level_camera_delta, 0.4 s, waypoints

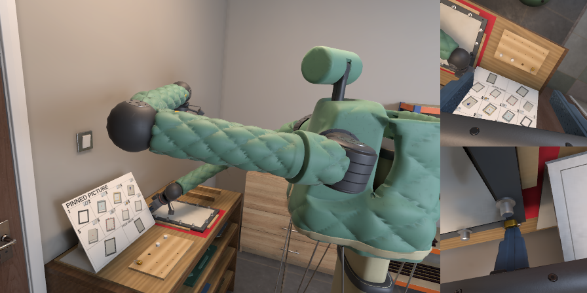R -347 742 1386, -68 69 24, -34 0 -94, 0. L -153 282 1113, 0 100 0, -15 0 -99, 110. Base. Camera 794, 2 25 97, 100 -6 0

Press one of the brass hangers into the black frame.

R501517501500500497500 L498501501500500500500 B500500500
